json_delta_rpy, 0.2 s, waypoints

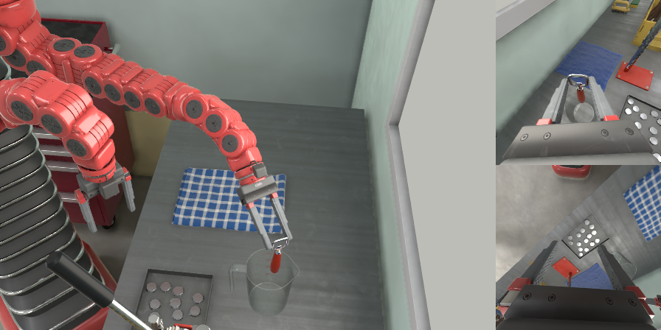R 644 127 342, 0 0 -100, 0 100 0, 80. L 880 395 282, 79 -14 -59, -18 -98 0, 40. Camera 1349 -79 1184, -54 45 -71, 63 78 1

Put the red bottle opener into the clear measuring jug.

{"right": {"position": {"x": 0.1, "y": 0.1, "z": 0.1}}, "left": {"position": {"x": -0.3, "y": -0.1, "z": -1.0}, "grip": 0.38}}
